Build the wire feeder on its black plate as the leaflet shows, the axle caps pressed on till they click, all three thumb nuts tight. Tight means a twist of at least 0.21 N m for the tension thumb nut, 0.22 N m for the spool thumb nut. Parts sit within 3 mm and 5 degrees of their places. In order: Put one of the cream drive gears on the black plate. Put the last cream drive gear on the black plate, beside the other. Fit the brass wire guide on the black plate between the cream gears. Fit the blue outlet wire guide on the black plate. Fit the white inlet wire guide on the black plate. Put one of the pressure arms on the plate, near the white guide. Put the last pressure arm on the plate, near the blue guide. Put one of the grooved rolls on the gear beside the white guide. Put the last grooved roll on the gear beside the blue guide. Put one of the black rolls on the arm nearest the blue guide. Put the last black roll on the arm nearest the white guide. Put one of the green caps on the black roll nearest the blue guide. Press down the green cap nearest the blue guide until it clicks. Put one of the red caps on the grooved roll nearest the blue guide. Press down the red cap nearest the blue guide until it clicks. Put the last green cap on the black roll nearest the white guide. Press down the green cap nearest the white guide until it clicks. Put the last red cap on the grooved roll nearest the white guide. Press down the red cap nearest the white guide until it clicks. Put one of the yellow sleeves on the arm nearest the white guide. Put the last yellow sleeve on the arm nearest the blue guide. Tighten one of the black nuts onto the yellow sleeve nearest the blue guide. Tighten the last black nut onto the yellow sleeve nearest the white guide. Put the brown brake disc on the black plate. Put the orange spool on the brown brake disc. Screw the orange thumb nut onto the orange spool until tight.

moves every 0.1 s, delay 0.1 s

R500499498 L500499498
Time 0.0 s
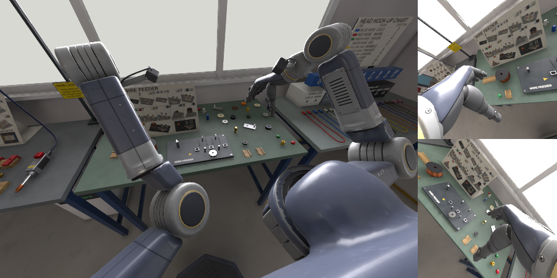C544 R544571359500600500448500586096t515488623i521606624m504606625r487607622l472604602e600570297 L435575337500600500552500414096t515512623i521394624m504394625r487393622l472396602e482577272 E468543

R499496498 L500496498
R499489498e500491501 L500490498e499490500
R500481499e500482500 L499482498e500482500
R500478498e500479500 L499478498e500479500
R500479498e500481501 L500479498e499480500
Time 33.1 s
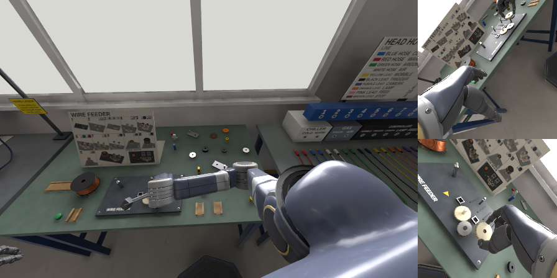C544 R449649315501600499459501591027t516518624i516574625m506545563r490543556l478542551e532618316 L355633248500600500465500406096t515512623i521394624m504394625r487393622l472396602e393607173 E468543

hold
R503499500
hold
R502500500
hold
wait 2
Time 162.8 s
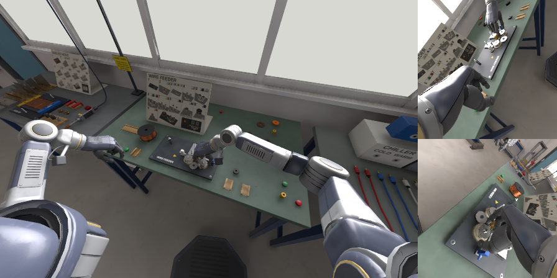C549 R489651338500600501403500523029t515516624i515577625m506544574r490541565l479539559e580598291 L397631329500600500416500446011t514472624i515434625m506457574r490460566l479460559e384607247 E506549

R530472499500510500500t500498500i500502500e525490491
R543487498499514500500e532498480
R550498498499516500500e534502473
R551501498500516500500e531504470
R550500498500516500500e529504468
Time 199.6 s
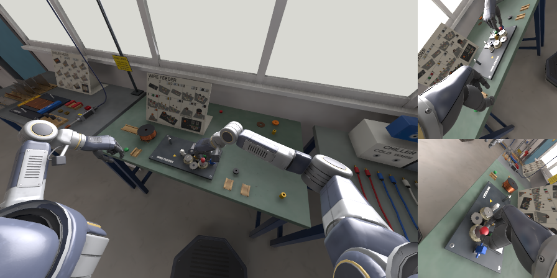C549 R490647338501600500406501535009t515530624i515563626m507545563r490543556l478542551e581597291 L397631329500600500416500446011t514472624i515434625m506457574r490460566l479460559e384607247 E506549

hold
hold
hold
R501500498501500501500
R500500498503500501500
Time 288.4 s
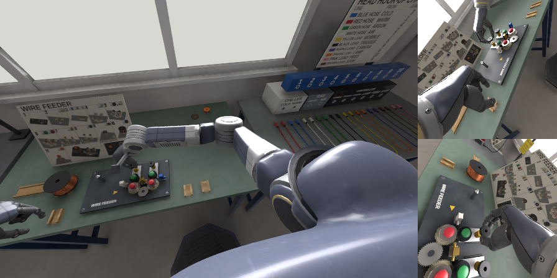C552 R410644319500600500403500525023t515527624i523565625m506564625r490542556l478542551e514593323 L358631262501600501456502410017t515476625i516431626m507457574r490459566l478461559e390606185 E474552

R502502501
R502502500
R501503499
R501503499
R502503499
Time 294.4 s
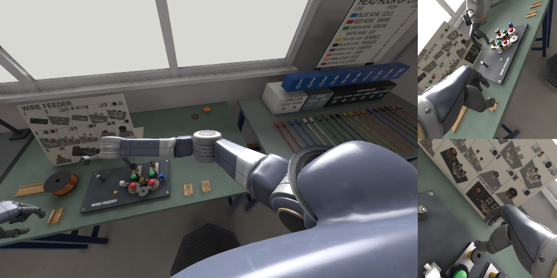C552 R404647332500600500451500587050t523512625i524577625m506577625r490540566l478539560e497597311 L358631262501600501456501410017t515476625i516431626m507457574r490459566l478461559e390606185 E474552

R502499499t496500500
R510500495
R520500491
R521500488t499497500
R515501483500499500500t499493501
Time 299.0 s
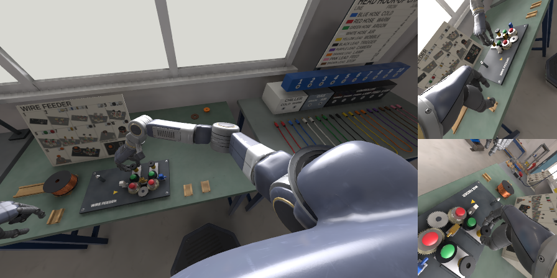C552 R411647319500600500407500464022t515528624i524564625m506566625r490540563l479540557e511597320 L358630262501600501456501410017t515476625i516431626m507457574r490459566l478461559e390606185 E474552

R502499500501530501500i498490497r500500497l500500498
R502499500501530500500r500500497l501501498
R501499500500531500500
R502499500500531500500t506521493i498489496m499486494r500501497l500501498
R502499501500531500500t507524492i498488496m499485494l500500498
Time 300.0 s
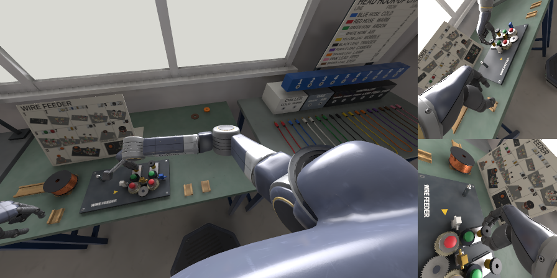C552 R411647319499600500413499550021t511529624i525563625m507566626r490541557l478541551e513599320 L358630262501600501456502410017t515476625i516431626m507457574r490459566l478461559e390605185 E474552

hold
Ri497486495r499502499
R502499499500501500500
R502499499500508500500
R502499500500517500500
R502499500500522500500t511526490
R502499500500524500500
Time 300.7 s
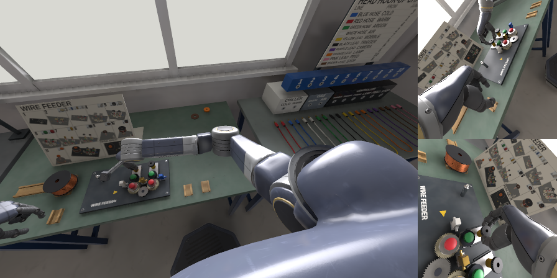C552 R411647319499600500418499557021t512529624i525563625m507566626r490543556l478542551e511600318 L358630262501600501456501410017t515476625i516431626m507457574r490459566l478461559e390605185 E474552

R503499501500524500500
R504499501500523499500e482496492
R504499502500516499500t506525491i497489496m498480492
Rt500520493m498479491
R507499502t495516494i498490496m499478490
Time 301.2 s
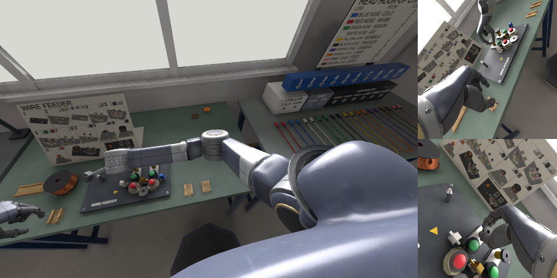C552 R410647318499600500444499583015t522534623i524559624m507568626r490543556l478542551e504600314 L358630262501600501456502410017t515476625i516431626m507457574r490459566l478461559e391605185 E474552

Rt494514495m499478490
Rt493514495
Rt492514495i498491497m498478490
Rt496515494i498493498m500485495
R509499502t499507497i499498499m501494498
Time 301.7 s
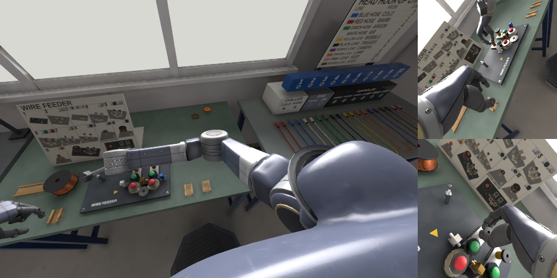C552 R410647318498600500446499584009t523538622i523556624m505566626r490543556l478542551e504600314 L359630262501600501456502410017t515476625i516431626m507457574r490459566l478461559e391605185 E474552

R509498502t501500500i500501500m500501500
R508498503t500498500i500502499m500501499
Rt499496500i500501499m499501499
Rt499495500i499502499m499501499
Rt495485501i500511500m500507498r500498504l500499503
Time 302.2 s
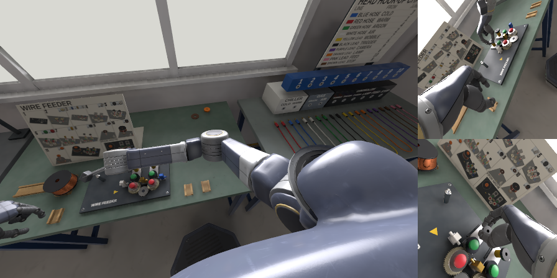C552 R410646318499600500446499584015t525536622i525562625m506571627r490543556l478542551e503600314 L359630262501600501456502410017t515476625i516431626m507457574r490459566l478461559e391605185 E474552

Rt492483502i500513500m501507498
Rt491486502i499513500m501504499r500498507l501498506
Rt495494501i499505501m501499500r500500504
Ri499500501r500500504l500500503
Rm500498500l500500502
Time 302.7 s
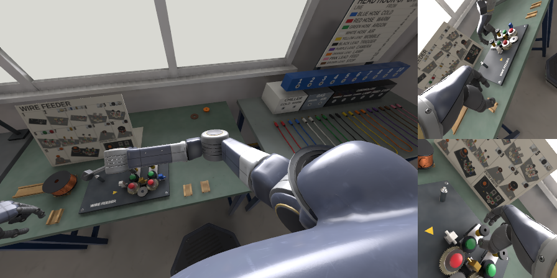C552 R411646319499600500447499585044t516518624i524577625m506577625r490541562l479539557e503599314 L358630262501600501456501410017t515476625i516431626m507457574r490459566l478461559e390605185 E474552

Ri500498500r500500502l500500502
R501495499r500500502
R502485500
R502478500r500499501
R501479499t499500500
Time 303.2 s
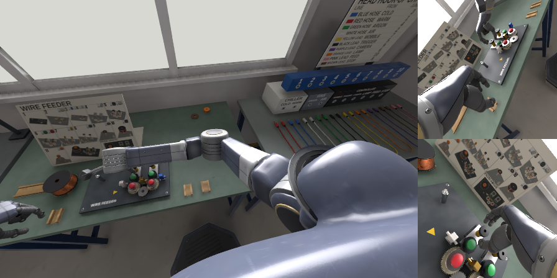C552 R411645319499600500447500585042t516518624i524575625m506575625r490541565l478539559e503599314 L358630262501600501456501410017t515476625i516431626m507457574r490459566l478461559e390605185 E474552

R501485499
R501492500
hold
hold
hold
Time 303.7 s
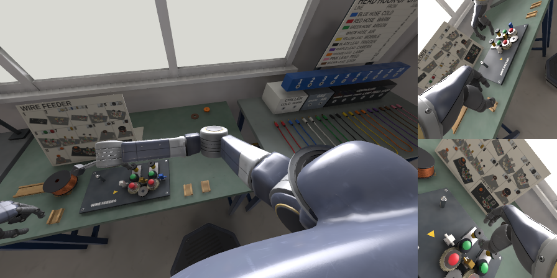C552 R411637319499600500447499585042t515518624i524575625m506575625r490540566l478539559e502596315 L358630262501600501456501410017t515476625i516431626m507457574r490459566l478461559e390605185 E474552

B504503508
B511508524
B518515541
B524519552
B526521557
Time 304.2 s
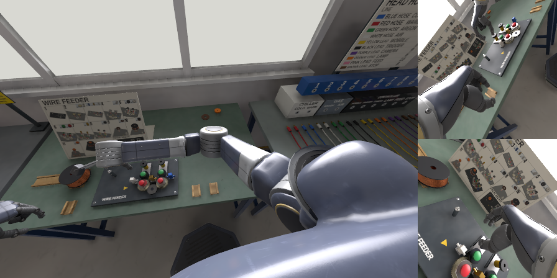C552 R410637319499600500447499585042t515518624i524575625m506575625r490540566l478539559e503596315 L357630262500600501456501410017t515476625i516431626m507457574r490459566l478461559e389605187 E474552

B524520554
B519516544
B512510528
hold
hold
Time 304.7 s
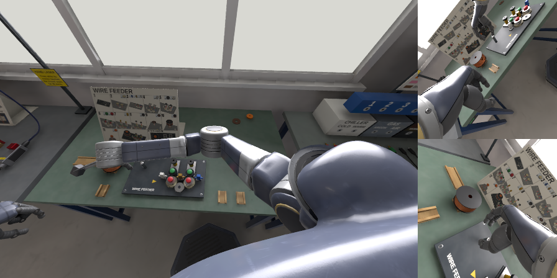C552 R412637319500600500447500585042t515518624i524575625m506575625r490540566l478539559e504596315 L359630261501600501456502410017t515476625i516431626m507457574r490459566l478461559e392606185 E474552

hold
hold
hold
hold
R501499499
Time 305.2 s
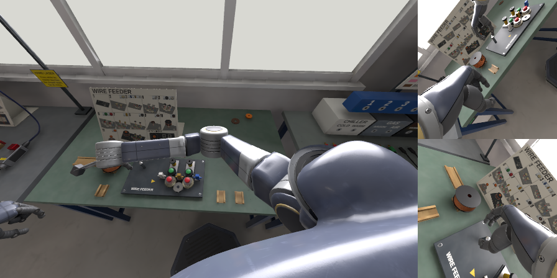C552 R410637319499600500447500585042t515518624i524575625m506575625r490540566l478539559e501596315 L358630262501600501456501410017t515476625i516431626m507457574r490459566l478461559e389605185 E474552

hold
hold
hold
Ri500501500
Rt500496501i499506501m500493497
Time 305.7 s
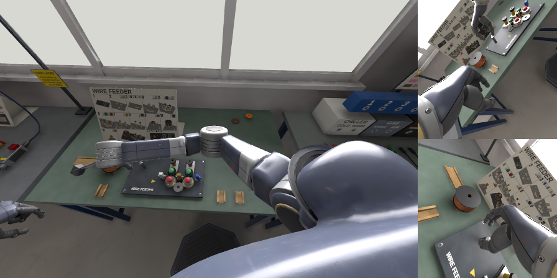C552 R411637319499600500447499585042t515518624i524575625m506575625r490540566l478539559e502596315 L358630262501600501456501410017t515476625i516431626m507457574r490459566l478461559e390605185 E474552

Rt500486502i496517502m499479485
Rt500477500i495523500m499470464
Rt500476498i494520498m500477458
Rt501482497i495514496
Rt500491498m501498485
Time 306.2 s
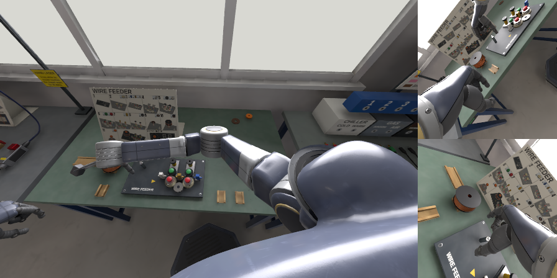C552 R411637319499600500447500585060t515497625i519598626m505545591r490540566l478539559e502596315 L358630262501600501456501410017t515476625i516431626m507457574r490459566l478461559e390605185 E474552

Rm501500493
hold
hold
hold
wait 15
R515499501500502500500t500505501i499497501
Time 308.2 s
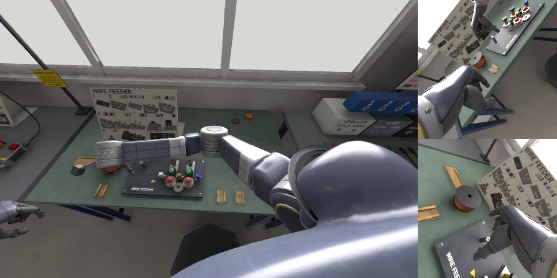C552 R411637319499600500447500585071t515488623i516605623m506544574r490540566l478539559e502596315 L358630262501600501456501410017t515476625i516431626m507457574r490459566l478461559e390605185 E474552

R531499504500504500500t500514501i499484500
R544499506500506500500t500515500i500482496
R552500507500508500500t500512496i500485492e537513509
R555500508500508500500t500510490i500494492e540512508
R555499507500508499500t500504494i500496493e541513504
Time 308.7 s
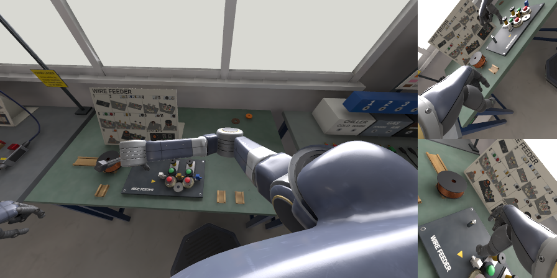C552 R431637322499600501456499590044t515506622i515585618m506544574r490540566l478539559e515602319 L358630262501600501456502410017t515476625i516431626m507457574r490459566l478461559e390605185 E474552

R554499507500508499500t500502495e541513500
R554500507500508499500t500502498i500499500e542512498
R555500507500508499500t500506497i500496500m500500499r500500499l501500499e544511495
R555500507499508499500t500502499i500499500m499500500r501500500l501500500e545510491
R555500508499508499500t500503500i501496498m500500499r500500499e546508488
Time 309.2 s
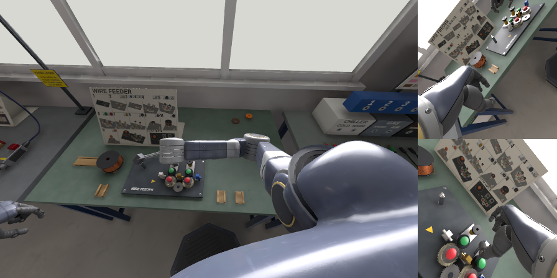C552 R461637326499600501470499595035t515513615i515580614m506544574r490540565l479539559e540609318 L358630262501600501456502410017t515476625i516431626m507457574r490459566l478461559e390605185 E474552

R555500508500508499500t500505500i501494498m500500497r500500497l500500498e546506485
R554500507500508499500t500506500e546504482
R554500507500508499500t500498497i499504500m500500502r500500502l500500501e547502478
R554500508500508500500t500495497r500500502l500500502e548499473
R554499508500508500500r500500502e547496470
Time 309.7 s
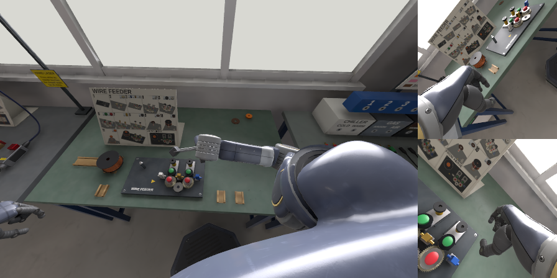C552 R490637330499600501485499599030t515516613i515578612m506543573r490540565l479539558e566613308 L358630262501600501456502410017t515476625i516431626m507457574r490459566l478461559e389605185 E474552

R555499508500508499500r500500501e545493467
R554500510500508499500e542490464
R552500515499508499500e536488464
R550500521499509500500e529488468
R545500529500509500500e520489478
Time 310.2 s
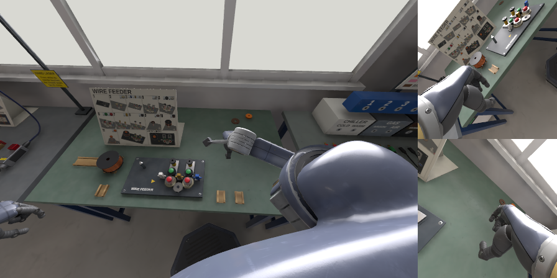C552 R519637337500600500501500600036t515512612i515581612m506544574r490540566l479540559e590608289 L358630262501600501456502410017t515476625i516431626m507457574r490459566l478461559e389605185 E474552

R539500535500508499500e512491490
R531499542500508500500e504492504
R524499547501508500500e499493515
R516500550501506500500e493493524
R510500552501505500500e489491531
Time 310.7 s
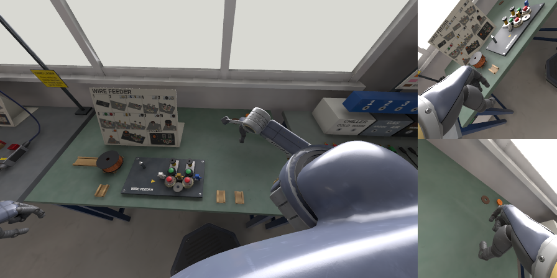C552 R536637356500600500515500599036t515512612i515581612m506544574r490540566l479540559e596603286 L358630262501600501456501410017t515476625i516431626m507457574r490459566l478461559e389605185 E474552

R505500552501505500500e486490534
R503499553501505500500e483489535
R502499553501505500500e480488535
R502501552501505499500e477488534
R501507550501505499500e475490531
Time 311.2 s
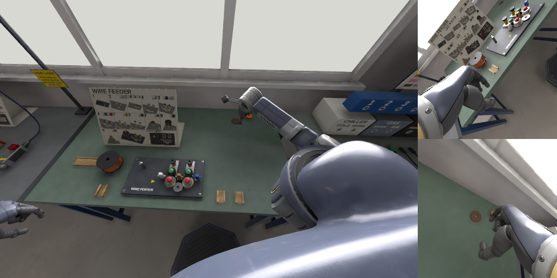C552 R540637389500600499526501597036t515512612i515581612m506544574r490540566l479540559e588597304 L358630262501600501456501410017t515476625i516431626m507457574r490459566l478461559e389605185 E474552

R501514546501504500500e474493526
R501524531501503500500e478501516
R501530516e484508507
R500528506e490510501
R499520500e494508499
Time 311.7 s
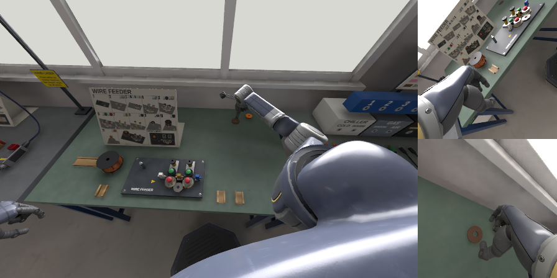C552 R541648407500600499531501595036t515512612i515581612m506544574r490540566l479540559e577595315 L358630262501600501456501410017t515476625i516431626m507457574r490459566l478461559e389605185 E474552

R500510498
hold
hold
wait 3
R499500500
hold
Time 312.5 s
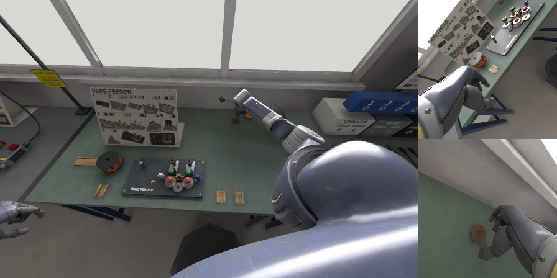C552 R541652407500600500531500595036t515512612i515581612m506544574r490540566l479540559e575597314 L358630262501600501456501410017t515476625i516431626m507457574r490459566l478461559e389605185 E474552

R500499499
hold
hold
R501507499
R501515499
R501517499
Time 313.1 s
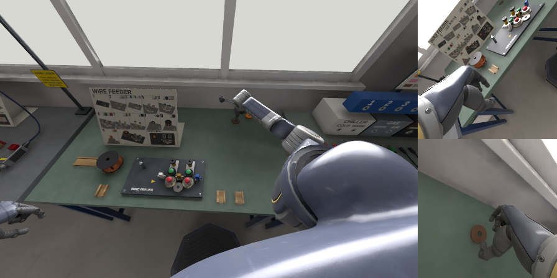C552 R541654407500600500531500595036t515512612i515581612m506544574r490540566l479540559e575598314 L358630262501600501456501410017t515476625i516431626m507457574r490459566l478461559e389605185 E474552

R501516499
R501513499
R501509499
R500506499
R501505499
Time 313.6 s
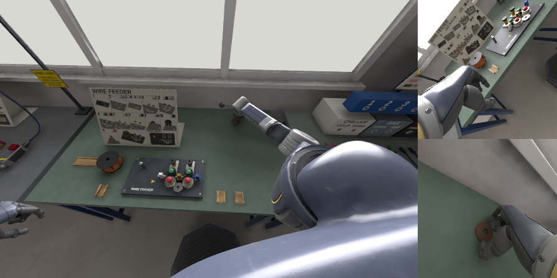C552 R541662407500600500531500595036t515512612i515581612m506544574r490540566l479540559e573601313 L358630262501600501456501410017t515476625i516431626m507457574r490459566l478461559e389605185 E474552

R501503499
hold
hold
Rt501505496i501496496
Rt500503500i500497500m500500499
Rt500506499i501495499m500500497r500500498l500500498
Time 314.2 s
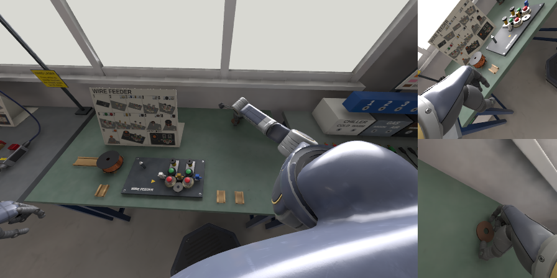C552 R541663407500600500531500595035t515513611i515581611m506544574r490540566l479540559e573602314 L358630262501600501456502410017t515476625i516431626m507457574r490459566l478461559e389605185 E474552

Rr500500497
Rm500500497l501500497
Rm500500497r500500497
Rm500500497r500500497l500500498
hold
